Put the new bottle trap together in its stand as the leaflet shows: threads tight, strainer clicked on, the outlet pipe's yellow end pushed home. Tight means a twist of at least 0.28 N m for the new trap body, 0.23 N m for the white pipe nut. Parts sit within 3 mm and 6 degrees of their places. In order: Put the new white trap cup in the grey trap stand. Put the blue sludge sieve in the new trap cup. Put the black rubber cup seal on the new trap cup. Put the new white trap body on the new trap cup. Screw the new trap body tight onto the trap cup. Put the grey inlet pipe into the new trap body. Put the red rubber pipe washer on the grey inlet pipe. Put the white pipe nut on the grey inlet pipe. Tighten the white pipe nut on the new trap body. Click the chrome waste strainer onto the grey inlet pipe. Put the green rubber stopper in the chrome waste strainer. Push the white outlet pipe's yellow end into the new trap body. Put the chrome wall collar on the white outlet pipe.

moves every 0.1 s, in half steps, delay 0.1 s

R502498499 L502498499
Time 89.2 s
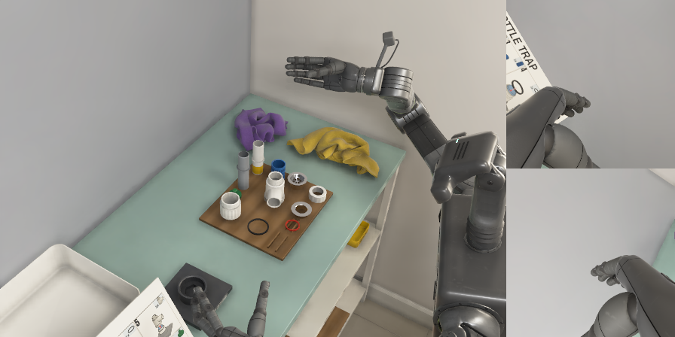C542 R531671530405486473470528591096t515488623i521606624m504606625r487607622l472604602e612727565 L495702395485483597599502516096t515512623i521394624m504394625r487393622l472396602e554785343

R504492498 L504494498
R506482499e501488497 L504482498e507484492
R508468498501500502500e505476497 L505468497501500502500e513468486
R510456497e511464494 L508456498e518454486
R505450497e507456492 L506450499e514448488
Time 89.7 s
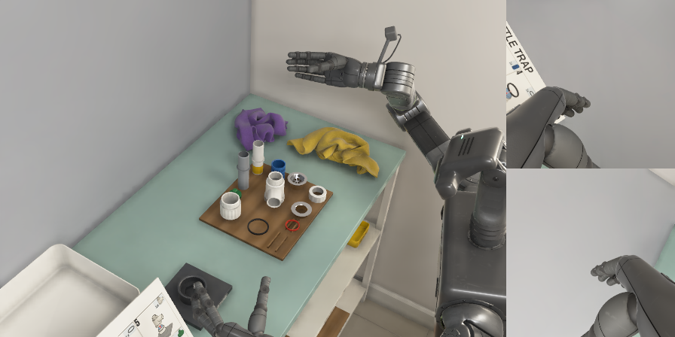C542 R533664529405485473470528591096t515488623i521606624m504606625r487607622l472604602e613722564 L496695394485482597599502516096t515512623i521394624m504394625r487393622l472396602e555779341

R504440498e502450490 L504440498e508438489
R502444499500500500500e503450492 L502444499e509440491
R500450500e508454494 L500452500e512446494
R500456500e511456494 L500456500e514452497
R500456500e509456495 L502454499e512450498
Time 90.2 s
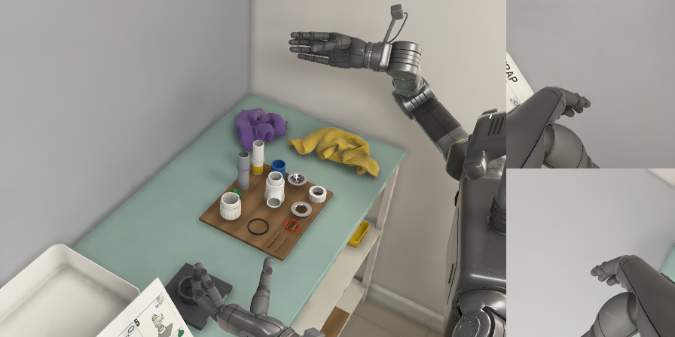C542 R532652529405485473469528591096t515488623i521606624m504606625r487607622l472604602e614710562 L496683394485483597599502516096t515512623i521394624m504394625r487393622l472396602e558765339

R502454499e509456495 L502454499e510450497
R500454500e506456495 L500456500e509452495
R500458500e507458496 L500458500e510454497
R500458500e507458496 L500456500e510452497
R500456500e504456495 L500454500e507450496
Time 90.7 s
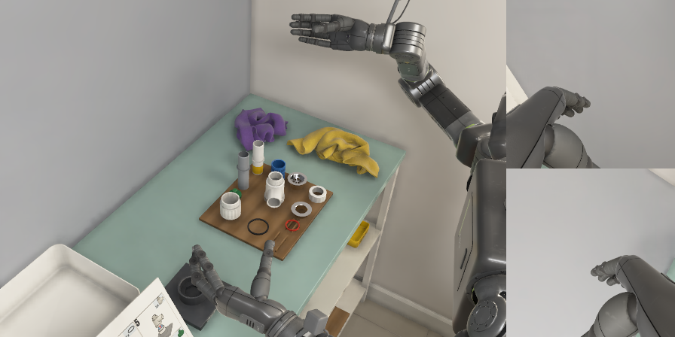C542 R532640529405485473469528591096t515488623i521606624m504606625r487607622l472604602e616699561 L496671394485482597599502516096t515512623i521394624m504394625r487393622l472396602e560752338

R500454500e503456496 L500456500e507452496
R500456500e503456496 L500458500e507452496
R498458501e503458496 L500458500e507454496
R498460501499500498500e503458496 L499458498e505454497
R499460498e501458497 L497460499e504454495
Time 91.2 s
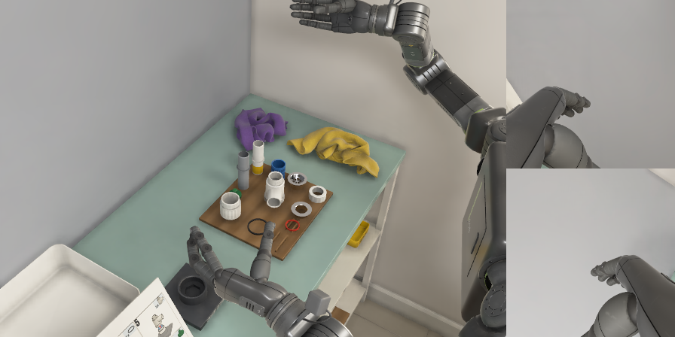C542 R532631530405486473470528591096t515488623i521606624m504606625r487607622l472604602e617688560 L496661394485483597599502516096t515512623i521394624m504394625r487393622l472396602e562740337

R499462498e501462497 L498462501e506456495
R500472500e506470499 L500472500499500498500e513464495
R500484500e507482501 Le512478496
Re503496501
hold
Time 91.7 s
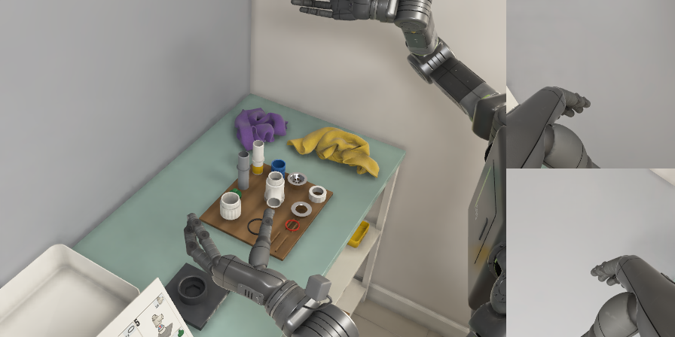C542 R531625529405486473470529591096t515488623i521606624m504606625r487607622l472604602e618682560 L495656394485483597599501516096t515512623i521394624m504394625r487393622l472396602e564733336

hold
hold
hold
E497502
E479516
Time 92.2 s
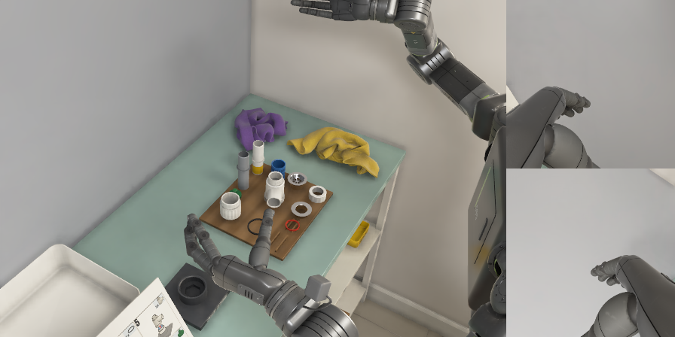C542 R531625529405486473470529591096t515488623i521606624m504606625r487607622l472604602e618682560 L495656394485483597599501516096t515512623i521394624m504394625r487393622l472396602e564733336

E452538
E427558
E421563
E437550
hold
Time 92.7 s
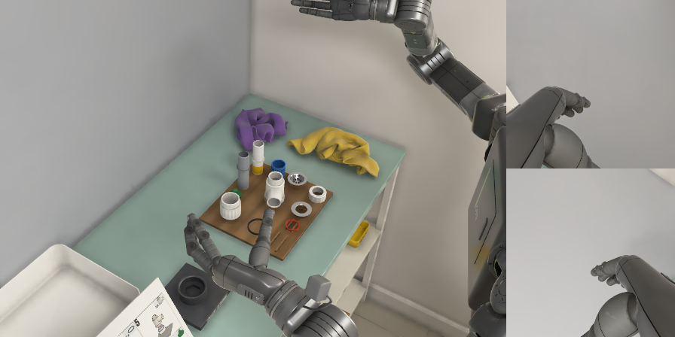C542 R531625529405486473470529591096t515488623i521606624m504606625r487607622l472604602e618682560 L495656394485483597599502516096t515512623i521394624m504394625r487393622l472396602e564733336

hold
hold
hold
hold
hold
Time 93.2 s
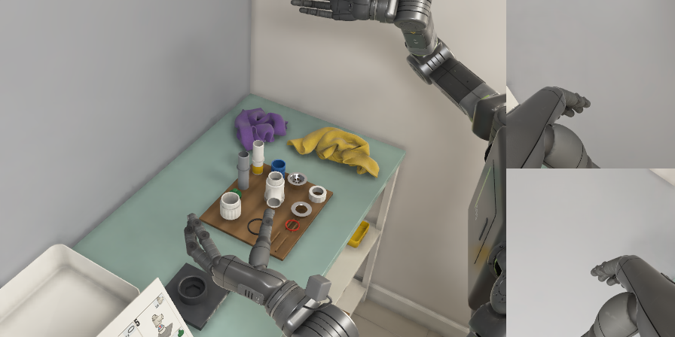C542 R531625529405486473470529591096t515488623i521606624m504606625r487607622l472604602e618682560 L495656394485483597599502516096t515512623i521394624m504394625r487393622l472396602e564733336

hold
B500503499
B502512495
B503523491
B505535486
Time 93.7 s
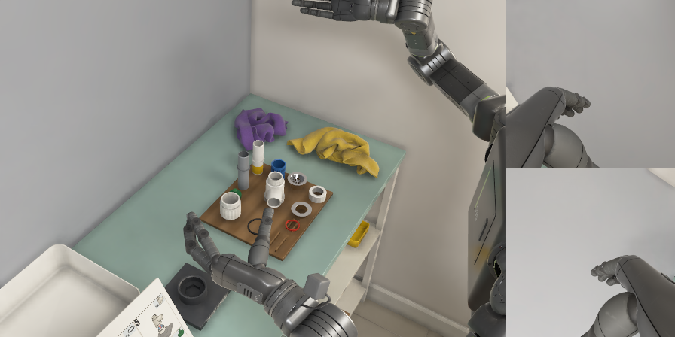C542 R532625529404485474471529591096t515488623i521606624m504606625r487607622l472604602e617682556 L494655394486484598599502514096t515512623i521394624m504394625r487393622l472396602e561733332

L495502485 B506545483
B508553479
B509559477
B509561476
B509562476
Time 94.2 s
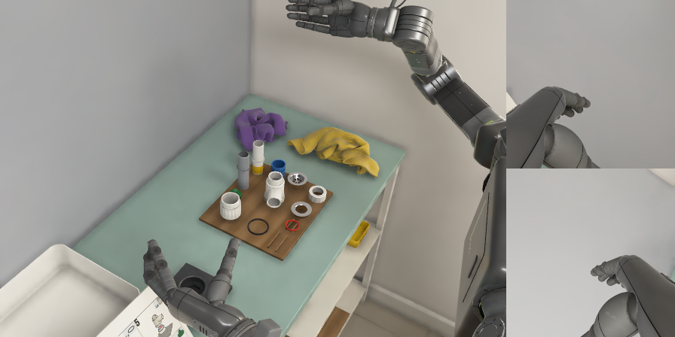C542 R527625508403486481478528593096t515488623i521606624m504606625r487607622l472604602e615682531 L479656377493483598600502507096t515512623i521394624m504394625r487393622l472396602e542733313

B509559477
B509555478
B507549480
B506540484
B504530488
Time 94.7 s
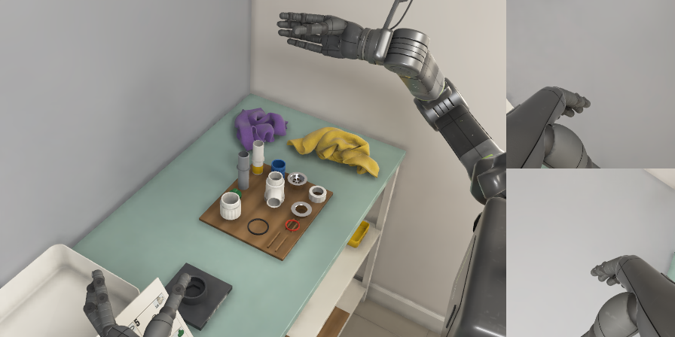C542 R520625490402486489485528595096t515488623i521606624m504606625r487607622l472604602e611682507 L463656363501483599600501500096t515512623i521394624m504394625r487393622l472396602e522733295

B502518493
hold
hold
hold
hold
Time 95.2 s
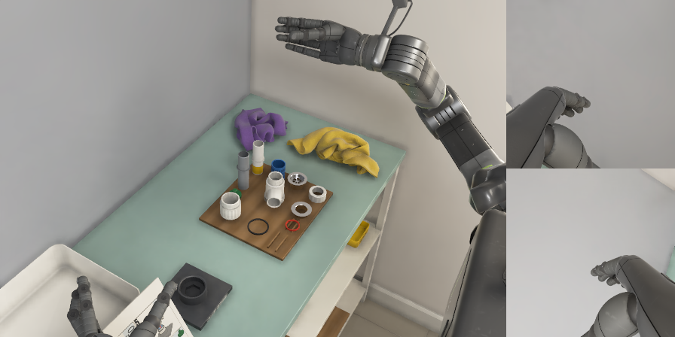C542 R521625490402486490486529595096t515488623i521606624m504606625r487607622l472604602e611682504 L462656363502483599600502498096t515512623i521394624m504394625r487393622l472396602e518733292

hold
hold
hold
hold
hold
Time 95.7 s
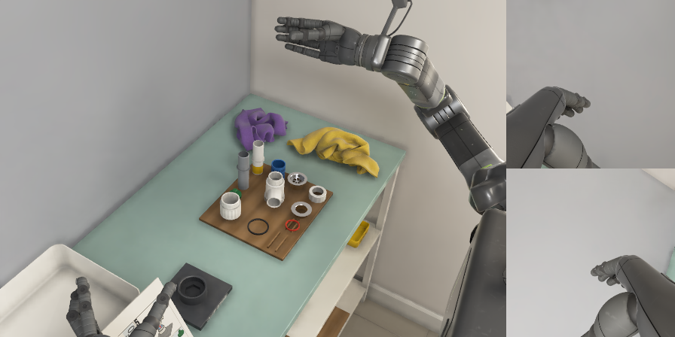C542 R520625488402486490486528595096t515488623i521606624m504606625r487607622l472604602e610682503 L461656362502483599600501498096t515512623i521394624m504394625r487393622l472396602e518733292

hold
Ri499500500m500490500r500497501
Ri497500500m500466493r500476499l501488505
Ri495500500m501446471r501442481l505457504
Ri495500500m502453457r502441455l507438480
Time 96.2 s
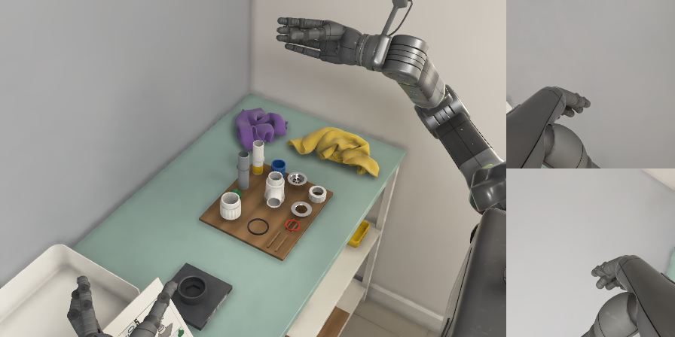C542 R520625489402486490486529595084t515488623i518605624m505568615r487575619l474586609e610682503 L461656362502483599600502498096t515512623i521394624m504394625r487393622l472396602e518733292

Rm501475463r503465451l505452456
Rl502481460
Rm501498493l501499477
Rm501500495l501500495
R501498498m500500496r500501496l500501496
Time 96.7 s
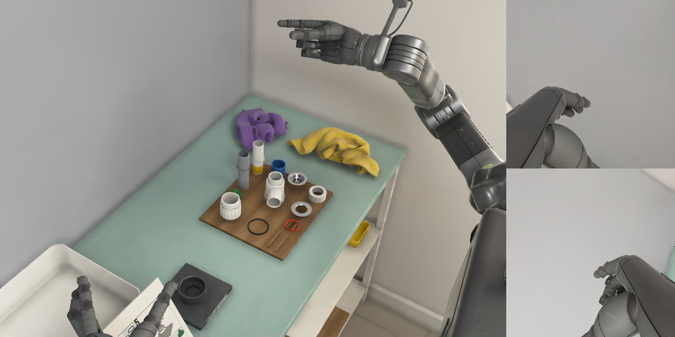C542 R520625489402486490486529595072t515488623i515605624m506543577r490540570l479538562e610682504 L461656362502483599600502498096t515512623i521394624m504394625r487393622l472396602e518733292

R499500497500498500500r500500498l500500498
R495502492496494500500r500500498
R489506487490490501500r500500499l500500499
R482508480485484502500e500502500
R477512472480478502500
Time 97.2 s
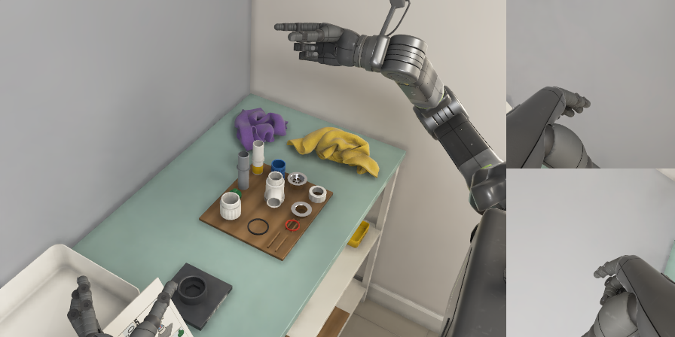C542 R518626486402485484480534592072t515488623i515605624m506543574r490540567l479539560e609683503 L461656362502483599600502498096t515512623i521394624m504394625r487393622l472396602e519733292

R476514467475472503500r500500499
R474516458469468505500e494516499
R472514453462464505500e500510500
R473512448456460504500e494512499
R477508446446456505500e492518498
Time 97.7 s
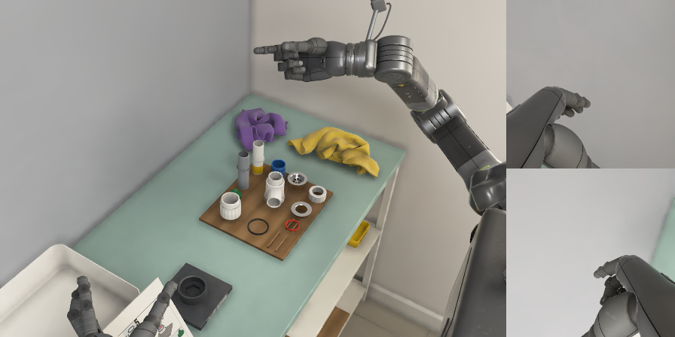C542 R511630475411473463455557569072t515488623i515605624m506543574r490540566l478539559e608686503 L461656362502483599600502498096t515512623i521394624m504394625r487393622l472396602e518733292

R482502445439454505500e497518498
R487492448429452506500e495520497
R493486454421452506500e493524496
R496480465413452505500e491526495
R501468479406454504500e496524495
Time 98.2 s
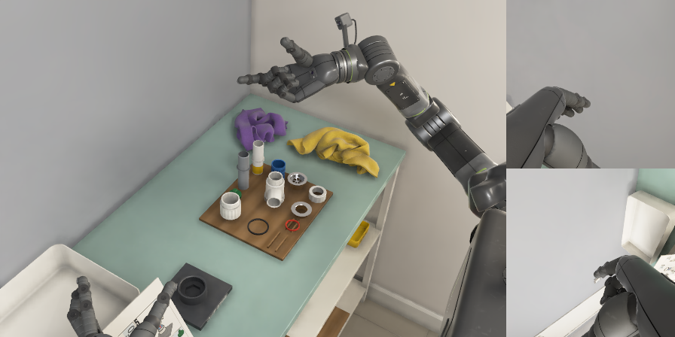C542 R508627462430442458436577499072t515488623i515605624m506543574r490540566l478539559e606691502 L461656362502483599600501498096t515512623i521394624m504394625r487393622l472396602e518733292

R503460499398454502500e496524495
R502458520391456502500e494526494
R498464546385460500500e497532493
R495470570382462498500e495532492
R491482593376464497500e496536491
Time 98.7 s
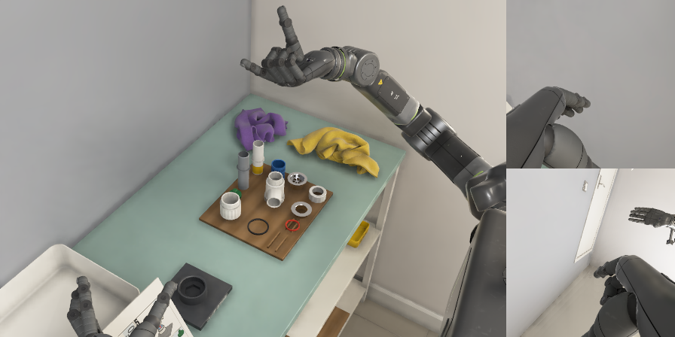C542 R507617474438422511455524414072t515488623i515605624m506543574r490540566l478539559e605697501 L461656362502483599600502498096t515512623i521394624m504394625r487393622l472396602e518733292

R485498613374468496500e495536490
R478520629372472495500e493534489
R471548637370476494500e497534489
R469574636370480494500e497534489
R467604632372484490500
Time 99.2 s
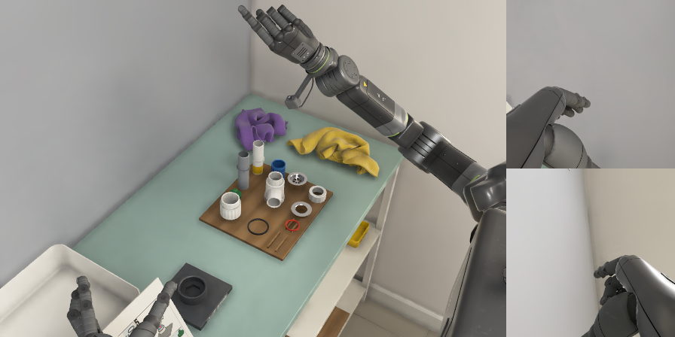C542 R501627505427465559472437428072t515488623i515605624m506543574r490540566l478539559e605705498 L461656362502483599600502498096t515512623i521394624m504394625r487393622l472396602e518733292

R468626621375488490500
R472642604380492490500
R477656584383496488500
R482666564390498485500
R490668543394502482500
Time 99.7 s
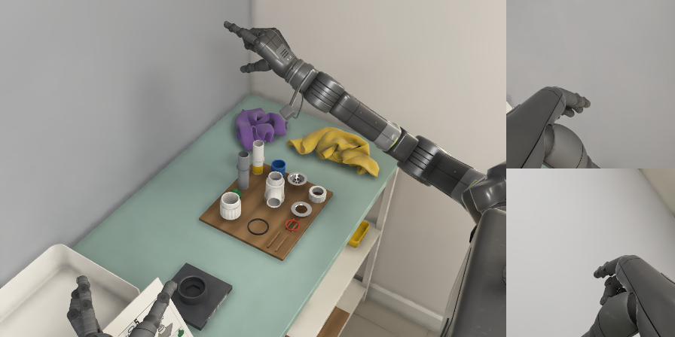C542 R493667531423537552466407516072t515488623i515605624m506543574r490540566l478539559e605713496 L461656362502483599600501498096t515512623i521394624m504394625r487393622l472396602e518733292

R497662524400504484500
R503652507408506482500e503520490
R507644492415506481500e505516491
R511628481425506480500e504514493
R515612472433504483500e502516492
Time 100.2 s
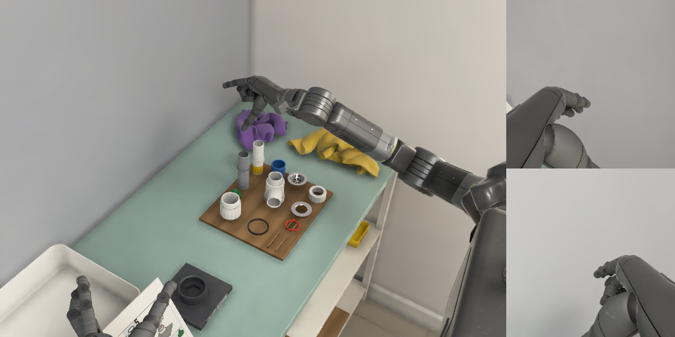C542 R494707531433574509458452577072t515488623i515605624m506543574r490540566l478539559e606719493 L461656362502483599600502498096t515512623i521394624m504394625r487393622l472396602e518733292

R518594471440504483500e504512493
R518578471449504483500e503510495
R517562473460504485500e502508497
R514550473470504489500
R511530481476502493500
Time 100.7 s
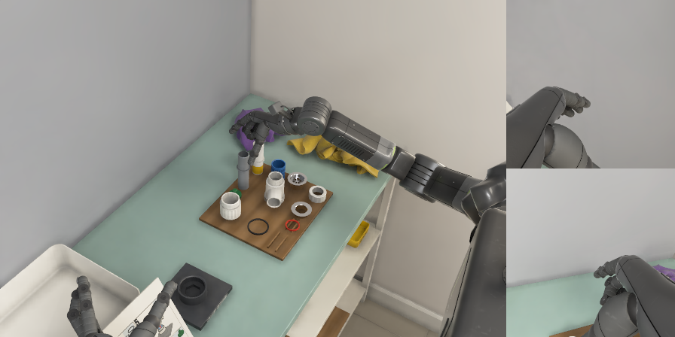C542 R498728522443579478458495591072t515488623i515605624m506543574r490540566l478539559e607722491 L461656362502483599600501498096t515512623i521394624m504394625r487393622l472396602e518733292

R508516486484500495500
R506506494
hold
hold
hold
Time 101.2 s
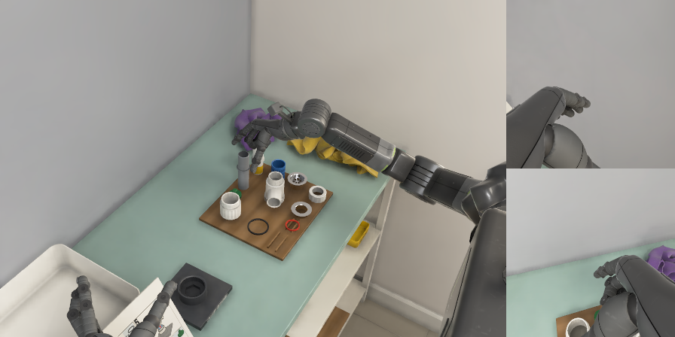C542 R499730521444579474458500591072t515488623i515605624m506543574r490540566l478539559e607722491 L461656362502483599600502498096t515512623i521394624m504394625r487393622l472396602e518733292

hold
R501496498
R503494499
hold
hold
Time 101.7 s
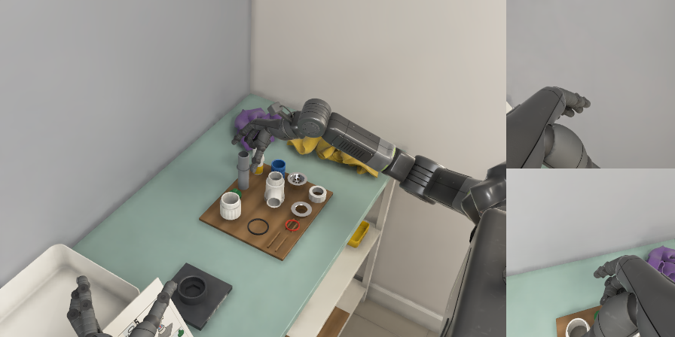C542 R499729521444579474458500591072t515488623i515605624m506543574r490540566l478539559e607722491 L461656362502483599600501498096t515512623i521394624m504394625r487393622l472396602e518733292

hold
hold
hold
hold
hold
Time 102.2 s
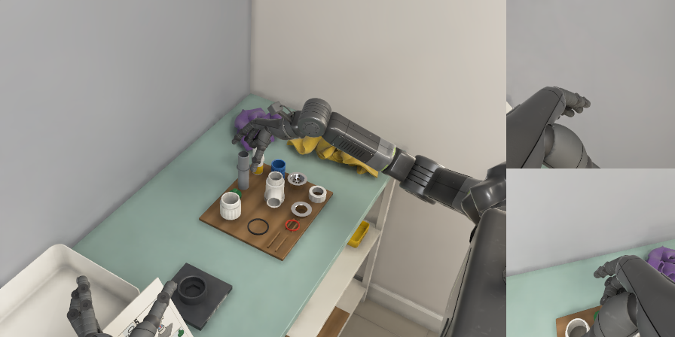C542 R499729521444579474458500591072t515488623i515605624m506543574r490540566l478539559e607722491 L461656362502483599600501498096t515512623i521394624m504394625r487393622l472396602e518733292

hold
hold
hold
hold
hold
